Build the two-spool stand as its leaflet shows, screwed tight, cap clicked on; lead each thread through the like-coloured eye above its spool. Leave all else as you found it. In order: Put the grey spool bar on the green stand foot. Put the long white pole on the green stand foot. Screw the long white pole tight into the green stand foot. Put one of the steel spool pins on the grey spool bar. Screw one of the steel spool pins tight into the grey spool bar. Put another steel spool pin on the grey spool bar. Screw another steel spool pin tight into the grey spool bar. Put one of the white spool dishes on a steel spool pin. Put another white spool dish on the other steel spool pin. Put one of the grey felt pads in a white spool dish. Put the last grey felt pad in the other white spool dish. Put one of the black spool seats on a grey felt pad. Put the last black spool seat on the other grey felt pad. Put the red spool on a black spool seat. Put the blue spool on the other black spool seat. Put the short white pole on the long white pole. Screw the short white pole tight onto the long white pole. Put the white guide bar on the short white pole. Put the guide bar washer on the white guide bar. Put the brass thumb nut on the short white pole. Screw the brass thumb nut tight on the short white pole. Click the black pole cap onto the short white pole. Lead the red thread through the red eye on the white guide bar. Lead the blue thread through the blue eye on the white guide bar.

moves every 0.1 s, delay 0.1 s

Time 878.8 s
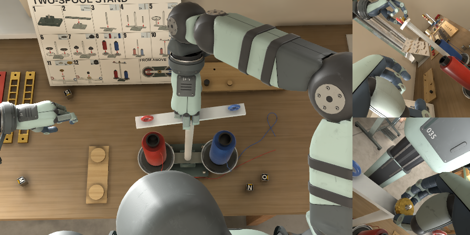C570 R505694323501600499495499400022t512522604i521555606m505556605r492534552e552618302 L434716325541590511412543479023t514486591i514436591m505464562r492466555e379672251

R501500499500533500500r500500498
R502499499501546501500r500500498e557515511
R503499499501551501500
R502499499500551500500m500494498r500501498
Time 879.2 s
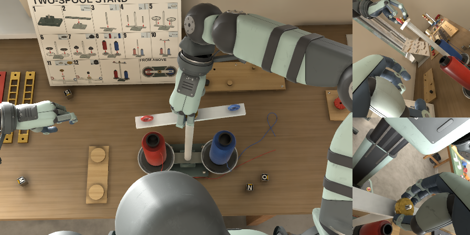C570 R505694323501600499456500410022t513521605i521556606m505556605r492534550e567621305 L434716325542590511412543479023t514486591i514436591m505464562r492466555e379672251

R501499499499551500500t503516495i498489497m500492497
R501499499500551500500t503517495i498488497m500491497
R501499499500551501500t503519494i498487497m500490497r500501499
R501498499500551501500i498487496
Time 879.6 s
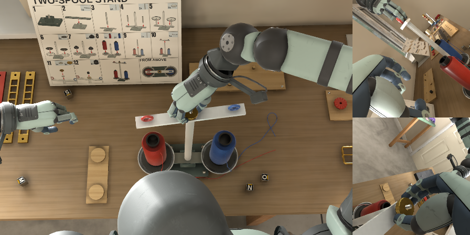C570 R505694323501600499404501472022t512522604i521556606m505557605r492535548e590627301 L434716325542590511412543479023t514486591i514436591m505464562r492466555e379672250

R501499499500551500500
R501499499501551500500t503519494m500490496r499501499e496485488
R501499499501551500500
R501499499500550500500
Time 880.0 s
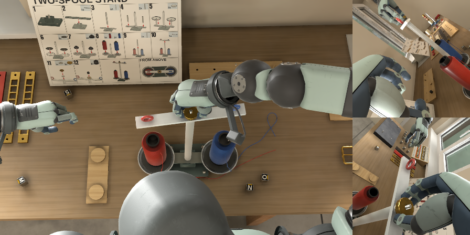C570 R505694323501600499411501545021t513522604i521555606m505556605r491536547e589621295 L434716325542590511412543479023t514486591i514436591m505464562r492466555e379672251

R501499499500550500500
R500499498500551500500t502514496i497491497m500494497
R500499498500551500500m500494498e435475483
R501500499500551500500
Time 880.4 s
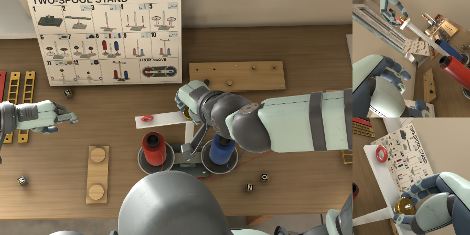C570 R505694323501600499456501590022t513521604i521555606m505556605r491536547e573610290 L434716325541590511412543479023t514486591i514436591m505464562r492466555e379672251

R501500499500551501500t503515496
R501499498500539501500t501507498i499496499m500497499
R501499498500520500500t500501500i501500500m500501500
Rt500499500i500501500
